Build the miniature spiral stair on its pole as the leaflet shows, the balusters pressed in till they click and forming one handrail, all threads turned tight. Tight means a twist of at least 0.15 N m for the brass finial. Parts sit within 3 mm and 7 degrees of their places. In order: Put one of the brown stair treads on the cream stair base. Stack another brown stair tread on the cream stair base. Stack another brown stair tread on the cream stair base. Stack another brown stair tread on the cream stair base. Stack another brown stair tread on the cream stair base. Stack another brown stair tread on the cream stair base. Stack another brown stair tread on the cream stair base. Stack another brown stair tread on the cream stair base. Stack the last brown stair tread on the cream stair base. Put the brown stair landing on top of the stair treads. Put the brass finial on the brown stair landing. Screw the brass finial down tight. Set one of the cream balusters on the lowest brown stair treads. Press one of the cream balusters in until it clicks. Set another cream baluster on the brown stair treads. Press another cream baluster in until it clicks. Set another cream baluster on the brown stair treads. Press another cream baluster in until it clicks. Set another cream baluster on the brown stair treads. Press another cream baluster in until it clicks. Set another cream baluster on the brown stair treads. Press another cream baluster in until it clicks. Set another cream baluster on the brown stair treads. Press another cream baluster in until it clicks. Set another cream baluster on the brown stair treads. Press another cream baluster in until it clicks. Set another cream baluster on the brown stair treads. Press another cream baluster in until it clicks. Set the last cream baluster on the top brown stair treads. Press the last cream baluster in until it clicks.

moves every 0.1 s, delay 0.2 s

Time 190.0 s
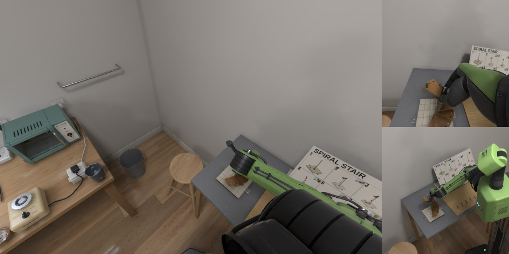C546 R563655348490594534594498535003t516534624i516559625m507545563r490543555e599609273 E471546

R500508500e500509500
R499507500e500507499
hold
hold
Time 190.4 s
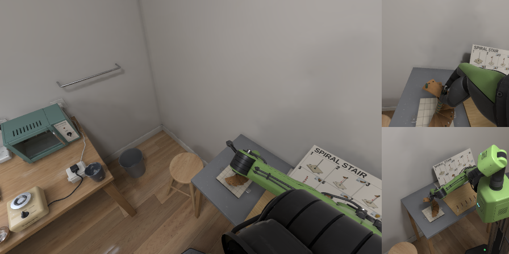C546 R563655348490594534594497535003t514534624i516559625m507545563r490543555e599609273 E471546

R500500500
hold
Rt502510497
Rt501505499i501495499
Rt500499500i500501500
Rt500498500i500502500
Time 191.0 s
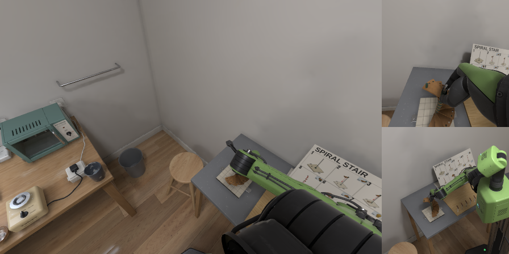C546 R563655348490594534594497535003t514534624i516559625m507545563r490543555e599609273 E471546

Rt500497500i500503500
Rt500496500i500503500
Rt500492500i499507500m500499503r500499503
Rm500500504r500499505
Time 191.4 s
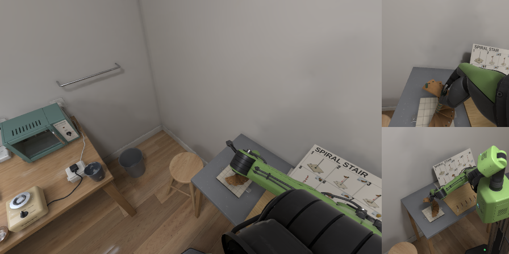C546 R563655348490594534594497535008t514531624i516562625m507545563r490543555e599609273 E471546

Rm500497506r500499505
Rt501498500i500502500m500499507r500499505
Ri500501500m499500504r500499505
Rm499501504r500499505
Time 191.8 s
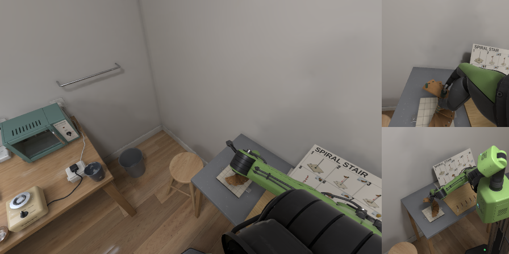C546 R563655348490594534594497535016t514524624i515569625m507542569r490542561e599609273 E471546

hold
hold
R501492493501500499500m500501502
R503484486502501498500
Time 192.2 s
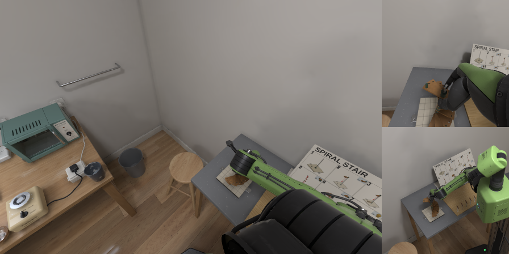C546 R563655348490594534594497535017t515524624i515570625m506543573r490541566e599609273 E471546

R505481483502501497500
R504483485502501497500
R502490491
R500497497
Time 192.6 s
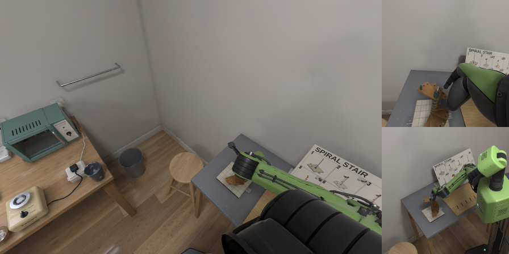C546 R565648343494593537594493534018t515524624i515570625m506544574r490541566e604602274 E471546

hold
hold
R500499499
R500495499e501494500
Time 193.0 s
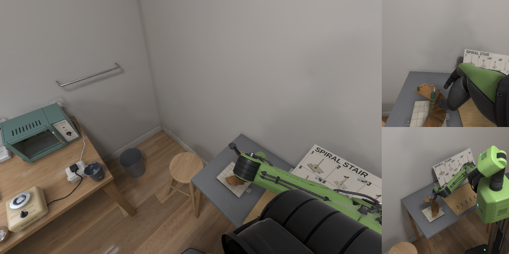C546 R565647342494593537594493534018t515524624i515570625m506544574r490541566e605601274 E471546

R500490500e501489500
R500487500e500486500
R500490500e500490500
R500496500
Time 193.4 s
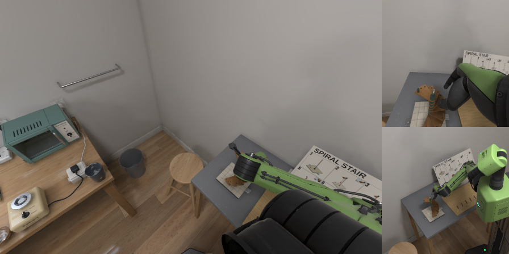C546 R565647342494593537594493534018t515524624i515570625m506544574r490541566e605602274 E471546

hold
hold
hold
hold
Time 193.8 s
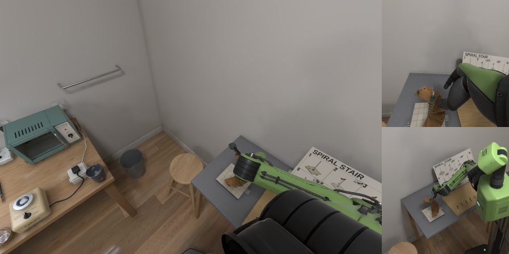C546 R565647342494593537594493534018t515524624i515570625m506544574r490541566e605601274 E471546

B500500494
B500500484
B500500471
R501500499 B500500460
B500500449
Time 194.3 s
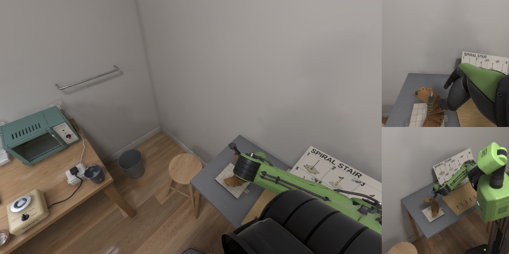C546 R565647342494593537594493534018t515524624i515570625m506544574r490541566e605601274 E471546

B500500440
B500500432
R500500499 B500500427
R501500499 B500500423
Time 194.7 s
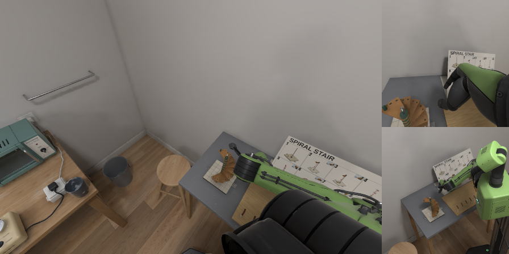C546 R565647342494593537594493534018t515524624i515570625m506544574r490541566e605601274 E471546

B500500421
B500500419
B500500420
B500500424
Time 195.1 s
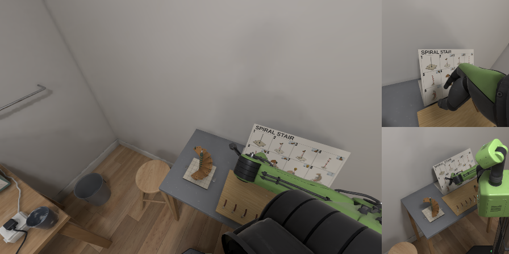C546 R565647341494593537594493534018t515524624i515570625m506544574r490541566e605601274 E471546

B500500429
B500500435
B500500444
B500500454
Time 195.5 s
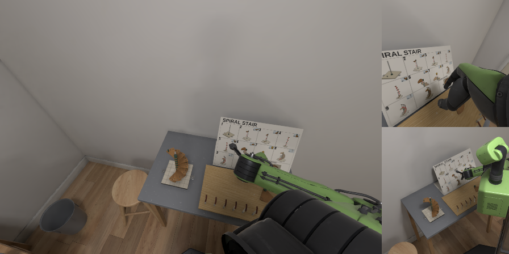C546 R565647341494593537594493534018t515524624i515570625m506544574r490541566e606601271 E471546

R499499501 B500500464
B500500475
B500500487
R499500501
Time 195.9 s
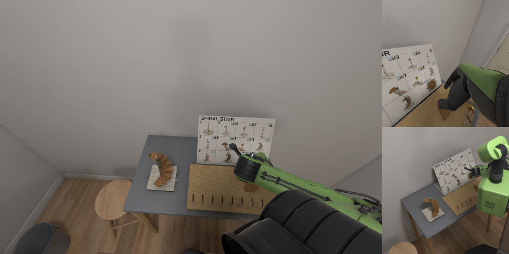C546 R565647342494593537594493534018t515524624i515570625m506544574r490541566e605601273 E471546

hold
R499500500
hold
hold
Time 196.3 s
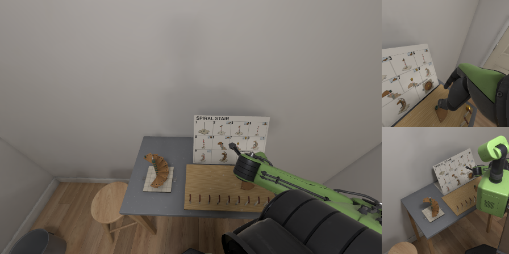C546 R565647342494593537594493534018t515524624i515570625m506544574r490541566e605601274 E471546

R501501501500501500500
R507507506500505500500
R514514512500511500500
R521523518500518501500
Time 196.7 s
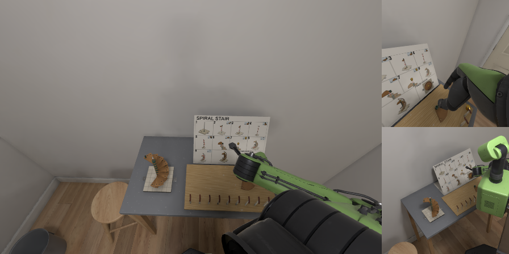C546 R566648343495593537595493531018t515524624i515570625m506544574r490541566e604602274 E471546

R526530521499523501500
R525534519498524502500
R522535515498524502500
R517536510497523502500
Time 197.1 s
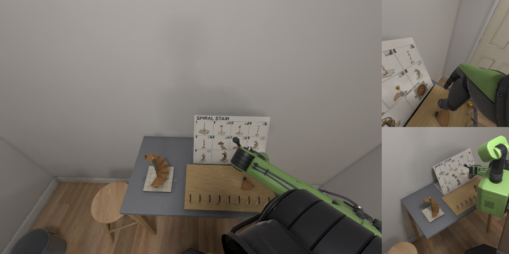C546 R576660351505593536600495501018t515524624i515570625m506544574r490541566e595612276 E471546

R511537505495523503500
R504537501494522503500
R499537499493520503500
R493535496493518503500
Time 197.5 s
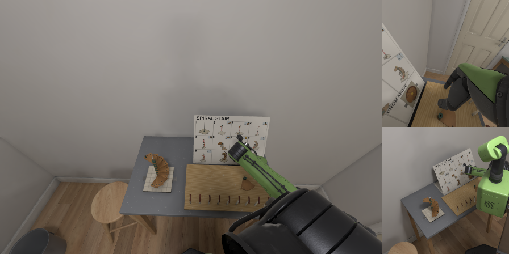C546 R581676353511596526595498468018t515524624i515570625m506544574r490541566e581621282 E471546

R489531494493515503500
R488522494494511502500
R491514495496507502500
R495507497
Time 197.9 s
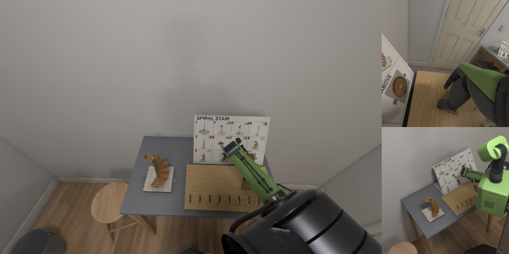C546 R578689351512598514586497448018t515524624i515570625m506544574r490541566e569625288 E471546

hold
R500500500500500500500
hold
hold
R500503499
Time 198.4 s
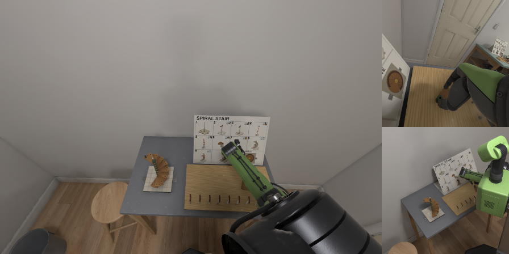C546 R576691350511599512584497446018t515524624i515570625m506544574r490541566e567625289 E471546

R500507499500501500500
R501511498499501501500
R500514499500501501500
R500515499500501502500
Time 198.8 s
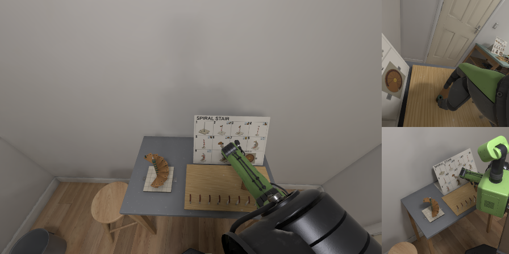C546 R577694350511599511583497445018t515524624i515570625m506544574r490541566e566626290 E471546

R499514500
R500510500
R500506500500500501500
R500503500
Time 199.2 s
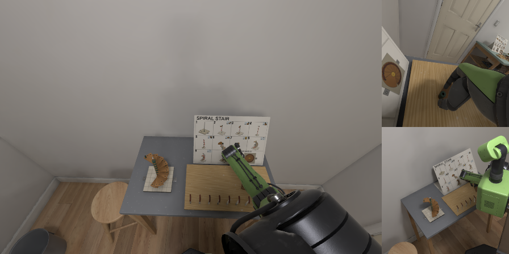C546 R577700349509599511583499444018t515524624i515570625m506544574r490541566e564626291 E471546

hold
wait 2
Rt500505500i500495500
hold
Rt500505500i500495500
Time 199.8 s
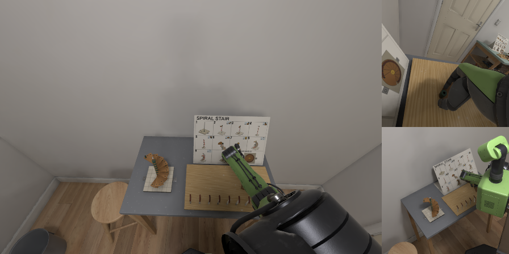C546 R577701349508599511583499444017t515525624i515569625m506544574r490541566e563626291 E471546

Rt500505500i500495500
Rt500504500i500495500
Rt500504500i501494500
Rt500504500i501494500
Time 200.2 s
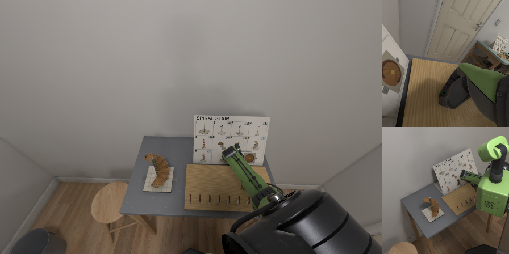C546 R577701349508599511583499444008t515530624i515563626m506544574r490541566e563626291 E471546

Rt500505500i501494500
Rt500504499i500496499
Rt501509497i501491496m500500498r500500498
Rt501514495i502486494m500500497r500500497
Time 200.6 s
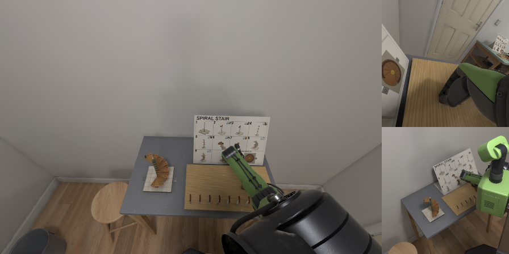C546 R577701349508599511583499444004t515533625i516559627m506544574r490541566e563626291 E471546

hold
Rt501515495i502486495m500500497r500500497
Rm500500497r500500497
Rm500500497
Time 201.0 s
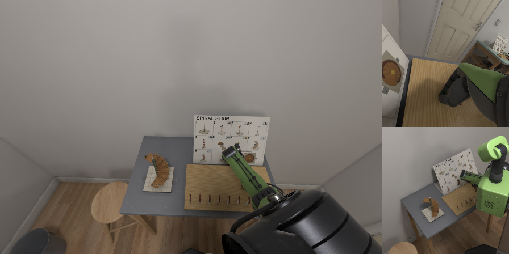C546 R577701349508599511583499444003t515534624i516558625m506544572r490541563e563626291 E471546

Rm500500497r500500497
hold
R500498500m500500497r500501497
R500491500e500492500
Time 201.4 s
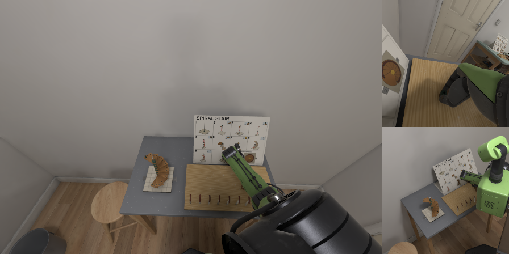C546 R577701349508599511583499444002t515534624i516558625m506545568r490541559e563626291 E471546

R500485500e500484500
R500484500t502514495m500500497r500501498e500482500
R500489499e500489500
hold
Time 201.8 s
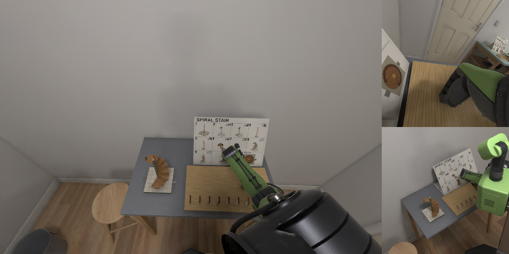C546 R577701349508599511583499444002t515534624i516558625m506545565r490542557e563626291 E471546

hold
hold
hold
hold
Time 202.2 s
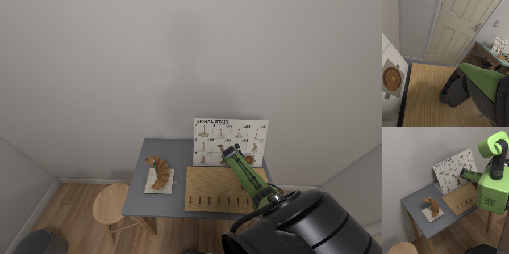C546 R577701349508599511583499444003t515534624i516558625m506545563r490543556e563626291 E471546

R511498505502497499500
R524496511504493498500
R537492517506488497500
R546487522507484496500
R549482525507481495500
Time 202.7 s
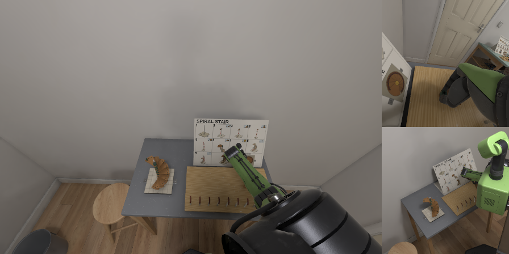C546 R583700353509598515587500450003t515534624i516558625m506545563r490543556e569624290 E471546

R548478527507479494500
R545473528507478493500
R541469529506477492500
R536466529505475491500
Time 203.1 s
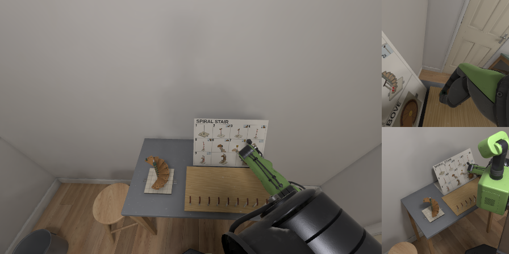C546 R604692364510596528597497476002t515534624i516558625m506545563r490543556e583617289 E471546

R532464529504474491500
R525463528503474490500
R518462527502474490500
R512463526501474490500
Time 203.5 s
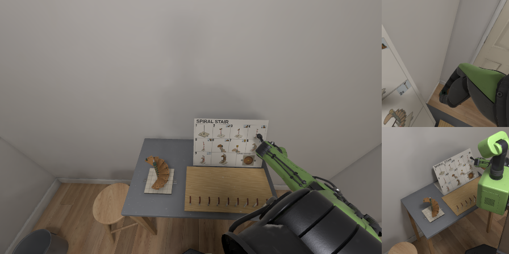C546 R618677377510592537598485512002t515534624i516558625m506545563r490543556e595606288 E471546

R507464525501474490500
R501465523500475490500
R497467521499475489500
R492469519498474489500
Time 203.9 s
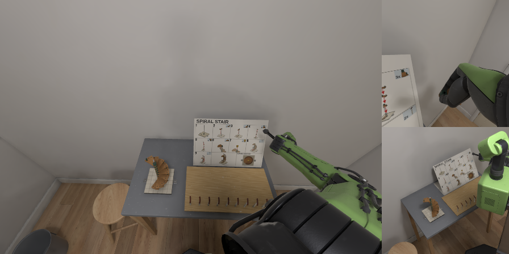C546 R622660390508590542580469551002t515534624i516558625m506545563r490543556e604594289 E471546

R488471518498474489500
R484473516498474490500
R481475514497475490500
R478478512497475490500
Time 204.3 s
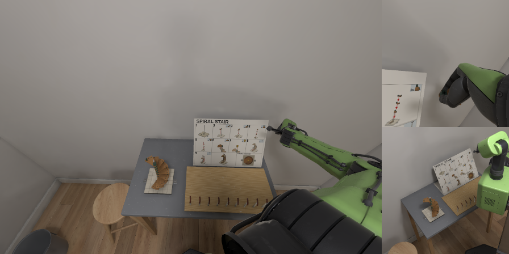C546 R618648397506590542550460577002t515534624i516558625m506545563r490543556e609582292 E471546

R475481510497474490500
R472483507496474490500
R470485504496474490500
R469488501496474490500
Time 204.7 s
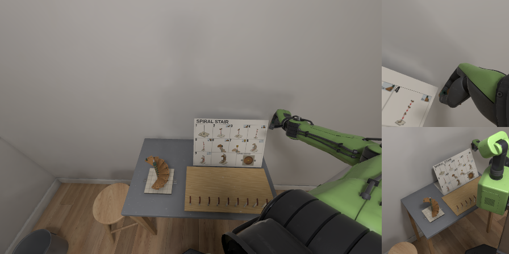C546 R609641401505591541516459590002t515534624i516558625m506545563r490543556e611571296 E471546

R468490499495474491500
R467492496495474491500
R466493493495474492500
R466495490494474492500
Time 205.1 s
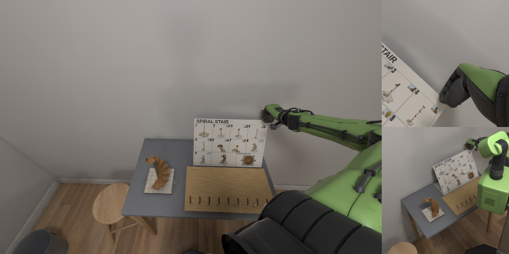C546 R595636401503593536476466591002t515534624i516558625m506545563r490543556e609560301 E471546

R466497487494474492500
R466500485494474493500
R466500483493474494500
R467501480492474494500
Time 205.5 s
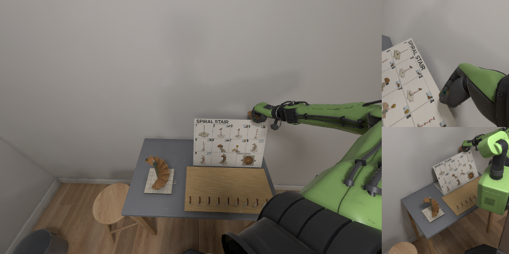C546 R579635395502596529436479574002t515534624i516558625m506545563r490543556e606551307 E471546

R468502477492474495500
R469503474492474495500
R470503472492473496500
R472503469491473497500
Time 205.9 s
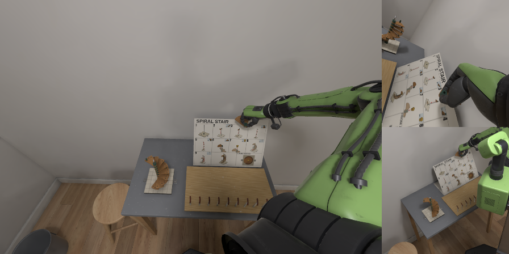C546 R567636387501598520414491550002t515534624i516558625m506545563r490543556e599543314 E471546

R473503467490474497500
R475503466490474498500
R477503465489475499500
R480502465489476500500
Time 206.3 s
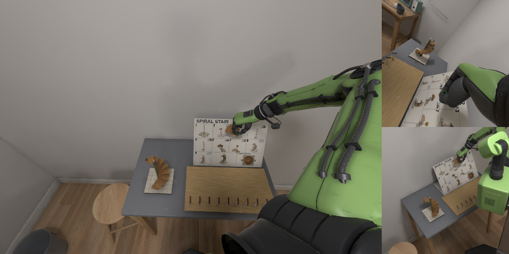C546 R555638373501600508401500513002t515534624i516558625m506545563r490543556e591538321 E471546

R483501468489479500500
R488500475492484500500
R493499482494489500500
R497499490
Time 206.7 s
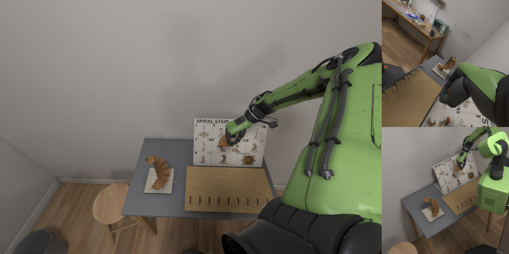C546 R548638359501600493402500480002t515534624i516558625m506545563r490543556e582536327 E471546

hold
R500500499500500500500
R500500500
hold
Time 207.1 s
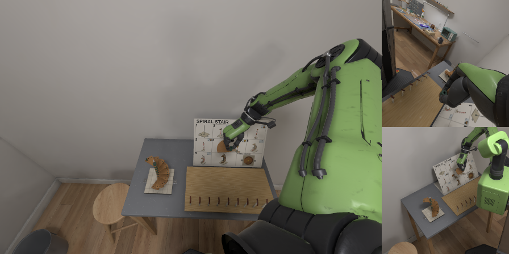C546 R547639355502599489404499474002t515534624i516558625m506545563r490543556e581536327 E471546

hold
hold
R500499500
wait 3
B500500503
B500500511
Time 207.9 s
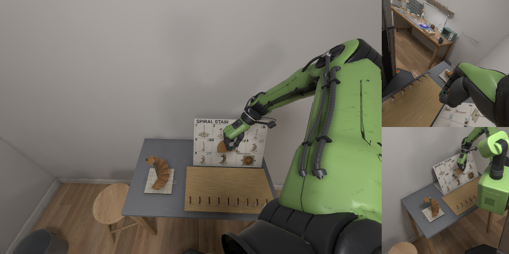C546 R547638355502599489404499473002t515534624i516558625m506545563r490543556e581535327 E471546

B500500525
B500500539
R497499501 B500500551
B500500560
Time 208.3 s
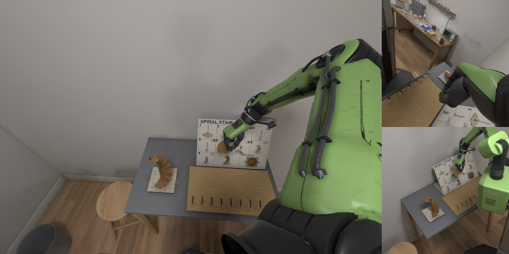C546 R546638355501599489404499473002t515534624i516558625m506545563r490543556e580536328 E471546

B500500568
B500500574
R499500499 B500500577
B500500578
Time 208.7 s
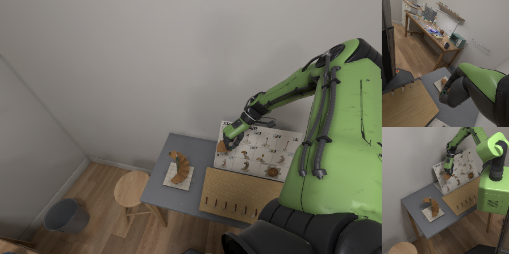C546 R546638355502599489404499473002t515534624i516558625m506545563r490543556e581535327 E471546

B500500577
B500500573
B500500566
B500500558
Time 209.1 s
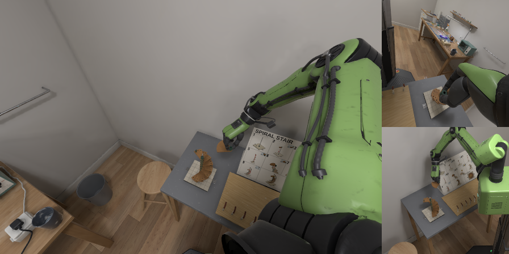C546 R546638355502599489404499473002t515534624i516558625m506545563r490543556e581535327 E471546

B500500547
R501500500 B500500535
B500500522
R502500500500500501500 B500500510
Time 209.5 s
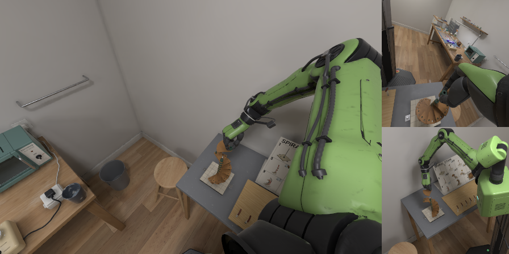C546 R546638355502599489404499473002t515534624i516558625m506545563r490543556e582535327 E471546

hold
hold
hold
hold
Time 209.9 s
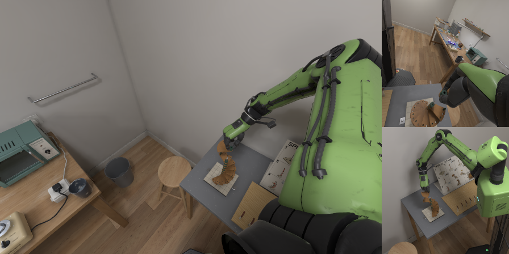C546 R547638355501599489404499473002t515534624i516558625m506545563r490543556e581535327 E471546

R499500500
hold
hold
R498496500499501501500
